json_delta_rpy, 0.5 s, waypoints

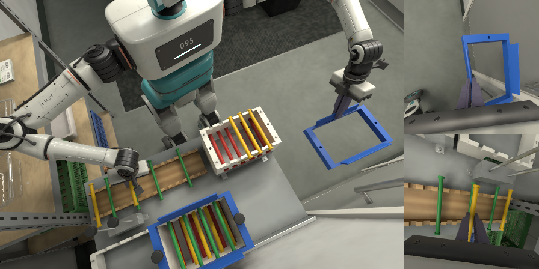R 303 -423 78, -7 -32 -95, -19 -93 32, 12. L 567 398 178, 33 -7 -94, 92 -19 34, 5. Base. Camera 589 -220 912, -33 18 -93, 56 82 -4

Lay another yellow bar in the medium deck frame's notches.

{"right": {"position": {"x": 5.0, "y": 171.8, "z": 91.6}, "rotation": {"roll": 7.7, "pitch": 0.6, "yaw": -0.3}, "grip": 0.00}, "left": {"position": {"x": -0.2, "y": -0.1, "z": 1.4}, "rotation": {"roll": -0.1, "pitch": -0.6, "yaw": 0.0}, "grip": 0.00}, "base": {"forward": 0.1, "left": 0.0, "turn_left": 0.0}}
